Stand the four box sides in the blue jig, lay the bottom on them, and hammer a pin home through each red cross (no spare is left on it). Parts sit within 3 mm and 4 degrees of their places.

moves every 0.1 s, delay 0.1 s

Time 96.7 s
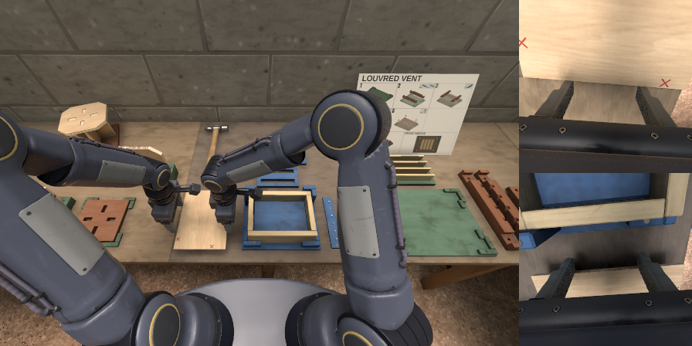C553 R477667329503600500499500400080e532557312 L434667329498600500500500400080e420543288 E500553

R493471499 L508473499
R494466498 L509468499500501498500
R498467497500503503500e517488491 L513469501500503498500
R503473495500507503500 L519475504500507498500
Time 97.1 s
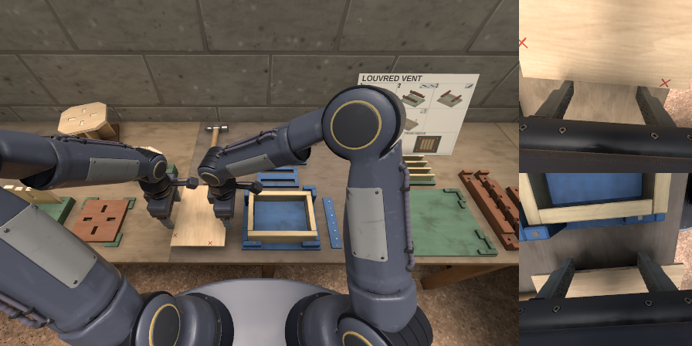C553 R477657328503600500499500400080e537552308 L435656329498600500499500400080e420539278 E500553

R508482492501512503500 L525484508500512497500
R512490489501516504500 L529491510500516497500
R514494487501519504500 L533496511500519497500
R514496488501519503500 L535498511500519498500
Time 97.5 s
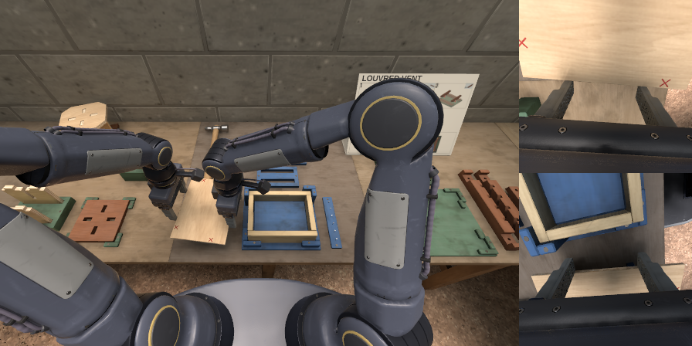C553 R484651325502600500480500402080e543546302 L442651333498600500481500402080e421539281 E500553

R514497489501519503500 L536499510500519498500
R514498489501519503500 L537499509499519498500
R513497490501519503500 L538499509499519498500
R513497491501519502500 L539499508499519498500
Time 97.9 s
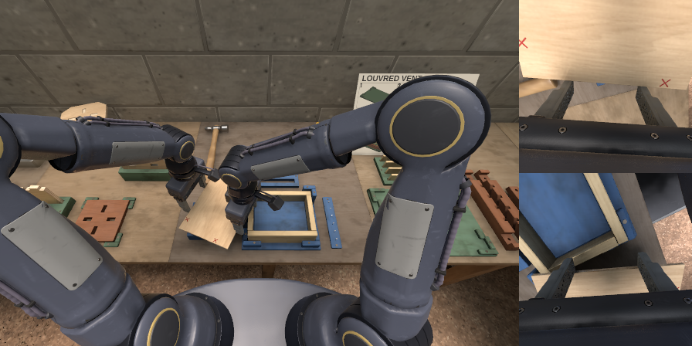C553 R492651319502600499455500411080e547542296 L454651339498600500455499411080e424542288 E500553

R512497492501518502500 L539499507499518497500
R512497493502519502500 L540499506499519497500
R511497494502519503500 L540499505499519498500
R511498494502519503500 L540499504499519499500
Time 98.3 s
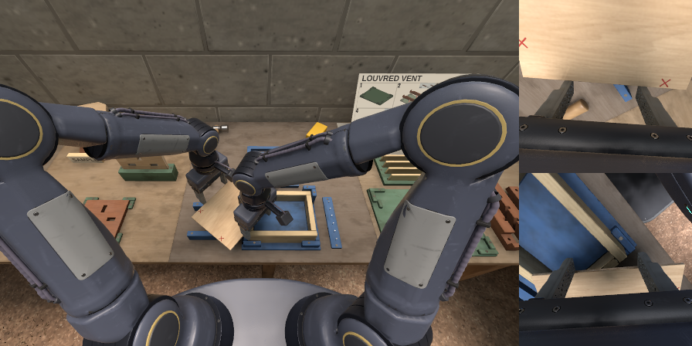C553 R499651315502600498432500426080e550539290 L468651343499600501433500426080e429544296 E500553

R511498496502519502500 L541499504498519498500
R510498497502519502500 L541499503498519498500
R510497497502519502500 L541500501498519499500
R510497498502519502500 L542500500498519499500
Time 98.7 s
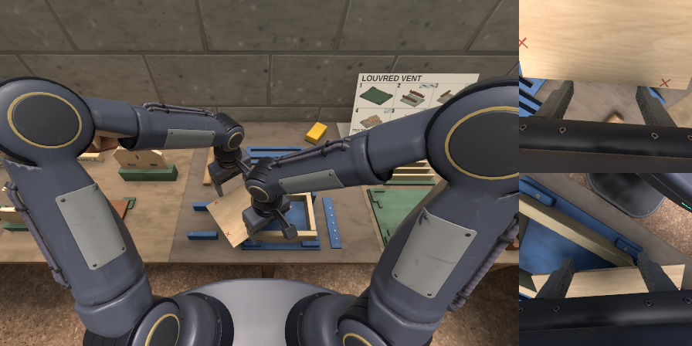C553 R505651311501600498415500447081e553537285 L482650347499600501415500447080e436548304 E500553

R510497499503518501500 L541499499498518499500
R510498500503519501500 L541499498498519498500
R510498501502519501500 L541499497498519499500
R510498502502519501500 L541500496498519499500
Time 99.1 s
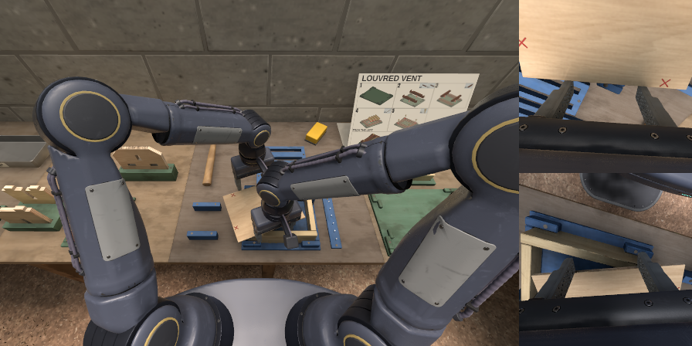C553 R510651309501600498404501471081e556536281 L498650350499600502404500471080e444553311 E500553

R510498503503519501500 L540500496498519499500
R509499503503518501500 L537501494498518499500
R507503504502513501500 L528505493498513500500
R504506504502508501500 L517508493498508500500
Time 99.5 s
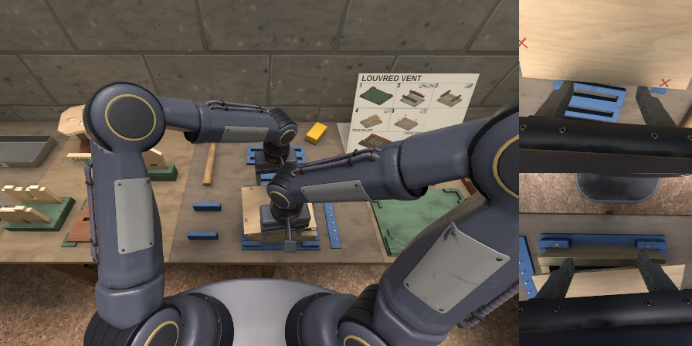C553 R514651308501600498400501496081e557535279 L513651351500600502400500496080e453558315 E500553

R501505505 L507506493
hold
hold
hold
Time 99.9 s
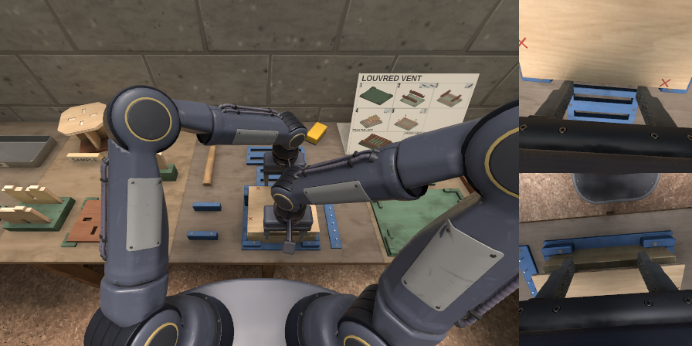C553 R515653308501600498400501500081e556535280 L515653351500600502400500500080e454559316 E500553

R498501503 L501502491
R498504503502501501500 L501505491498501500500
R498506503 L501508491
R498506504 L501508493
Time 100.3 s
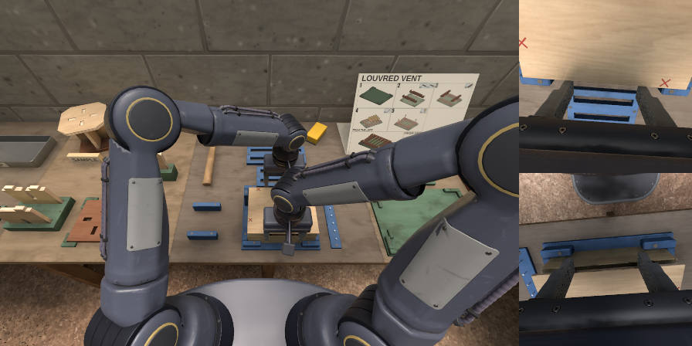C553 R515655308500600498400500501081e555536281 L516655350500600502400500501080e454560317 E500553

R499506505 L500507493
R499505505 L500506493
L501505493
R499500504 L501503493
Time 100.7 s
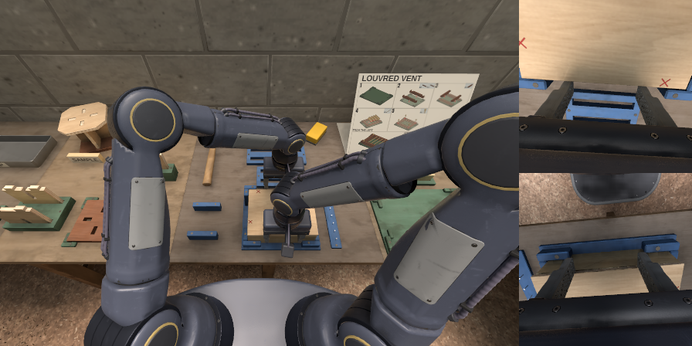C553 R515658308500600498400500501080e553536283 L515657350500600502400500501080e455561318 E500553

R499499502 L501501495
R499499499 L501500498
R499499496 L501499501
R499499494 L501498503
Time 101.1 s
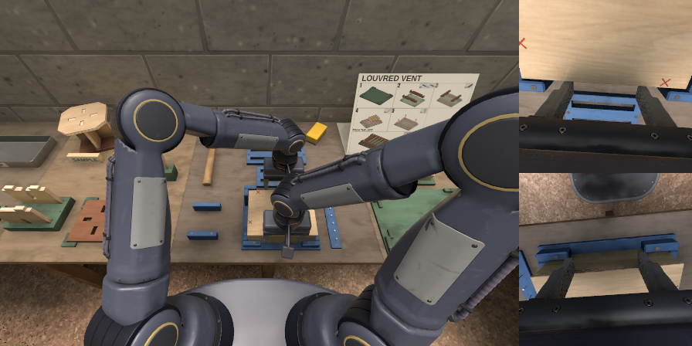C553 R514658307500600499400500501080e553536282 L516658351500600501400500501080e455561318 E500553

R500499495
L500499501
hold
hold
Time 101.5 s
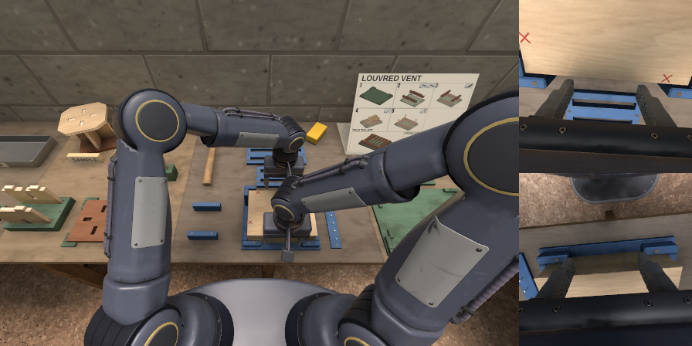C553 R515658306500600500400500501080e553536282 L516658352500600500400500501080e455562319 E500553

hold
hold
R499500499 L499499499
hold
L499500499
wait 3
R499500501
